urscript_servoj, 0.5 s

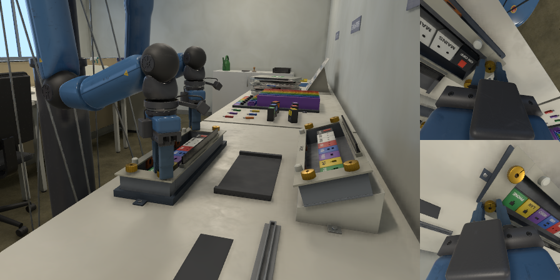R joints 10 0 111 0 -110 122, 423 -273 868, 0 0 -100, -75 66 0, 29. L joints -19 -16 126 0 -110 -122, 312 138 868, 0 0 -100, -64 77 0, 24. Torso joints 713. Base. Camera 751 -838 1118, -35 90 -27, 93 37 2
servoj([0.1673, 0.0005, 1.9292, 0.0010, -1.9279, 2.1293]) # right
rq_move(177) # right
servoj([-0.3259, -0.2866, 2.2017, -0.0018, -1.9167, -2.1266]) # left
rq_move(190) # left
set_torso([0.713])
set_base([0.000, 0.000, 0.0000])

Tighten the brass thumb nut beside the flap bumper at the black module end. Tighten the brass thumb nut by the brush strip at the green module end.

servoj([0.1675, 0.0012, 1.9308, 0.0011, -1.9299, 2.1355]) # right
rq_move(165) # right
servoj([-0.3263, -0.2859, 2.2016, -0.0021, -1.9172, -2.1332]) # left
rq_move(150) # left
set_base([0.000, 0.000, 0.0004])
